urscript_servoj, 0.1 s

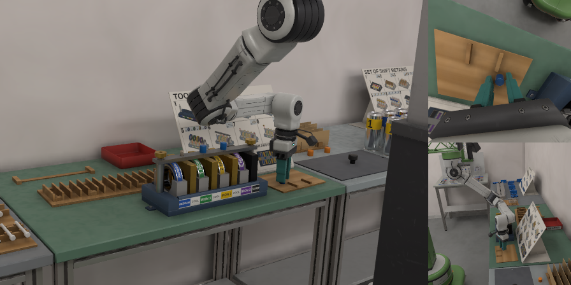R joints -7 49 88 83 -49 -87 -105, 658 -328 28, 0 0 -100, -50 87 0, 29. Torso joints 586. Base. Camera -594 866 584, 78 -57 -26, -58 -81 5
servoj([-0.1287, 0.8494, 1.5281, 1.4474, -0.8505, -1.5187, -1.8409])
rq_move(176)
set_torso([0.586])
set_base([0.000, 0.000, 0.0000])

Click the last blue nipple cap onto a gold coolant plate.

servoj([-0.1253, 0.8423, 1.5303, 1.4388, -0.8358, -1.5116, -1.8484])
set_base([0.000, 0.000, 0.0001])
